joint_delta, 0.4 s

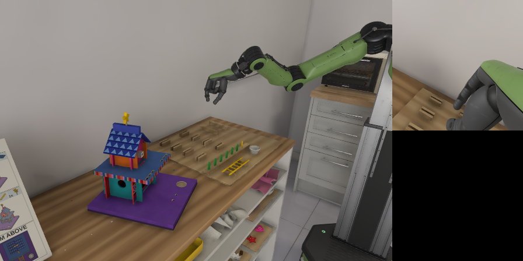R joints 35 46 78 -89 70, 557 -605 1117, 25 -14 -96, 7 -98 16, 7, tips 15 31 124, 15 62 125, 6 43 73, -10 40 65. Torso joints 811. Base. Camera 1447 -15 1439, -74 -55 -39, -61 79 3

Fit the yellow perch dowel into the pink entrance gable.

R319497614519702501t500500501i499501500m500500501r500500501 B500500500
